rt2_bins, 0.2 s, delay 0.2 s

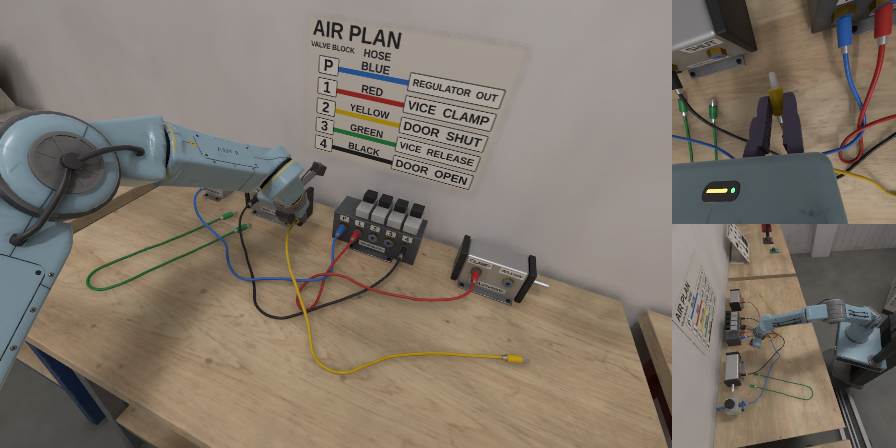R 706 342 104, 48 24 -85, 41 -91 -3, 13. Base. Camera 326 -166 571, 56 57 -60, 76 -65 8

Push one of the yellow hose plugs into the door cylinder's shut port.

0 127 149 111 128 126 129 255 128 128 128
